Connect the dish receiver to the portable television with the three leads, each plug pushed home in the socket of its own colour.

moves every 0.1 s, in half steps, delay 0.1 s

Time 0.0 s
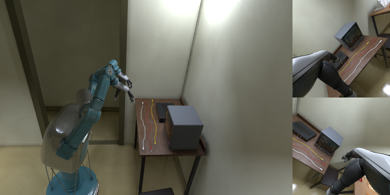C531 R475670530500600500600500492096t515488623i521606624m504606625e432669479 L469695622500600500400500508096t515512623i521394624m504394625e399696651

hold
R500496500 L500496500
R497490501e495490502 L497490501e496488500
R496480500e493482501 L496480500e489478500
R494470499e492474503 L496470500e487466499
R496462500e490468507 L498462499501500498500e486456498
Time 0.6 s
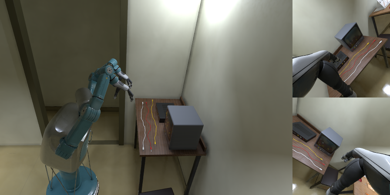C531 R475668530500600500600500492096t515488623i521606624m504606625e431667480 L468693622500600500400500508096t515512623i521394624m504394625e398693651

R499454502501500498500e487462509 L498456499e484446497
R497446501e481460518 L497448501e484440493
R498448499e479462523 L497448501e486440492
R500454500e482464520 L500454500e487446494
R502458501e486464516 L500458500e488450497
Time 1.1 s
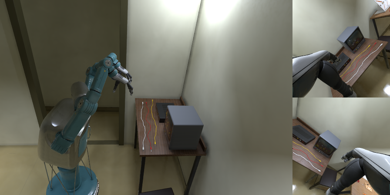C531 R474654530501600500600499492096t515488623i521606624m504606625e426657484 L467679622501600501400501508096t515512623i521394624m504394625e394679649

R500458500e487464514 L500458500e488450497
R500458500e485464515 L500456500e489448495
R500460500e485464515 L500460500e490452498
R500462500e485464513 L500462500e490454498
R502462501e485464515 L500462500e490454498
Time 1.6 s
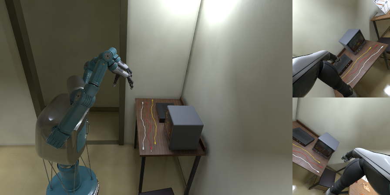C531 R474643530501600500600499492096t515488623i521606624m504606625e422647488 L467668622501600501400501508096t515512623i521394624m504394625e391665648

R502458501e478464525 L500458500e491452496
R500458500e476462524 L500458500e493452497
R500460500e475464526 L500462500e493454497
R502462501e474464528 L503462499e492454499
R502458501e472462529 L502458501e493452497
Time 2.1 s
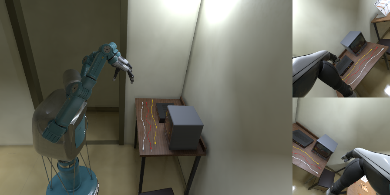C531 R474632530501600500600499492096t515488623i521606624m504606625e417638494 L467658622501600501400501508096t515512623i521394624m504394625e389652647

R500454500e479458517 L500456500e493450497
R496450500498500499500e484456506 L500454500e494446495
R490446502498500499500e485454500 L503456499e494448495
R483442503499500497500e480450500 L503456499e495448496
R479436504e478448501 L502454501e495448496
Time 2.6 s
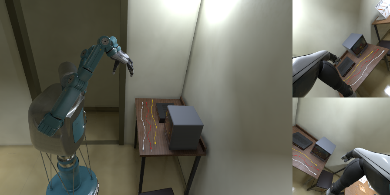C531 R472620530503600500600497493096t515488623i521606624m504606625e411626498 L468646622501600500400501508096t515512623i521394624m504394625e387638646

R477434503499502497500e478448501 L500452500e495448496
R479438502499502497500e479450502 L501456498e495450496
R481440503498500499500e480450500 L503456499e497450497
R483446503498500499500e485452500 L504460502499500502500e497452497
R486452502e495454491 L502466501e496456500
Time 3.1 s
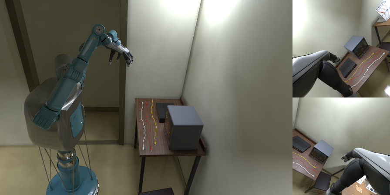C531 R467605530506600500600494492096t515488623i521606624m504606625e406612498 L468635622501600500400501508096t515512623i521394624m504394625e386625645

R491464500500500500500e500464489 L502476501e497468503
R494478499e501480494 L503484499e500482500
Re498494499
hold
hold
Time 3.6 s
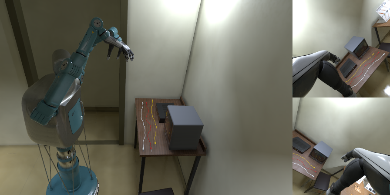C531 R465597531506600500600494493096t515488623i521606624m504606625e405605497 L469629622500600500400500508096t515512623i521394624m504394625e386617645

hold
hold
hold
R501500503
R502506505502502501500e504502500
R505512509504504502500e511504494
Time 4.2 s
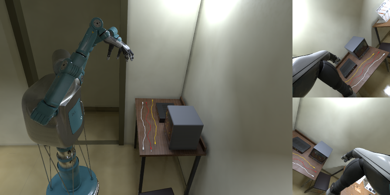C531 R465597531506600500600494493096t515488623i521606624m504606625e404605497 L469629622500600500400500508096t515512623i521394624m504394625e386617645

R510520511506506505500e519508493
R514530517509506509500e522510495
R515538524511508509500e527514494
R518548528512510512500
R519558531515512515500
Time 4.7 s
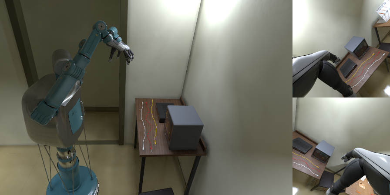C531 R467602534502600505599498488096t515488623i521606624m504606625e409607496 L469629622500600500400500508096t515512623i521394624m504394625e386617645

R521568527514510517500
R525576518511506518500
R530582502506500520500
R533586484500490520500e559546456
R538592464495476520500
